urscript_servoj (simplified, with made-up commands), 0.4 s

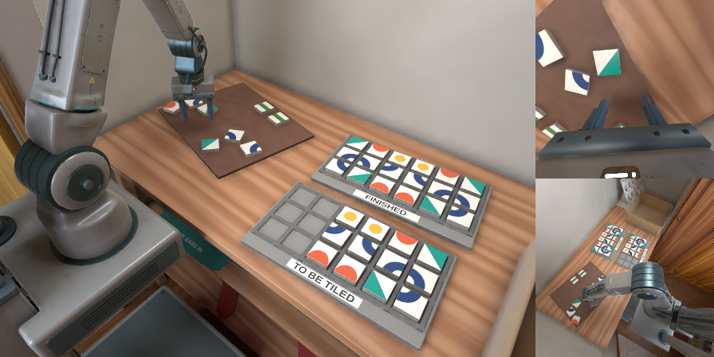R joints -6 26 16 120 -9 31 -21, 476 157 896, 6 7 -100, -75 66 0, 60. Torso joints 507. Base. Camera -75 -561 1456, 57 47 -67, 64 -77 0
servoj([-0.0961, 0.4576, 0.2857, 2.0921, -0.1531, 0.5362, -0.3694])
rq_move(116)
set_torso([0.507])
set_base([0.000, 0.000, 0.0000])

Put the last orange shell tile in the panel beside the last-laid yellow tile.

servoj([-0.1542, 0.5505, 0.3690, 1.9440, -0.2183, 0.6060, -0.5119])
set_base([0.000, 0.000, -0.0001])
